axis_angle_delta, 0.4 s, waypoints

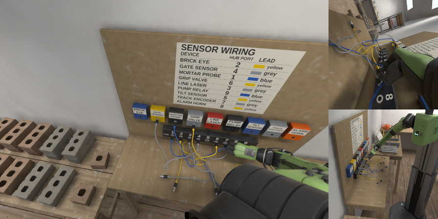R 256 -554 959, 66 -16 -74, 57 74 35, 0, tips 17 41 119, 17 53 120, 7 43 70, -10 40 62. Base. Head -34 46. Camera 117 -45 1674, 58 -39 -72, -56 -83 0

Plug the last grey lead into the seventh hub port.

position: -1.4 0.7 1.4; rotation: 0.47 -0.05 0.88 5.1; gripper: 0.2; thumb: -0.2 -0.7 0.4; index: -0.1 0.6 0.4; middle: 0.0 0.0 -0.4; ring: 0.0 0.1 -0.4
base: 0.0 0.0 -0.1
head: 0.2 -0.1
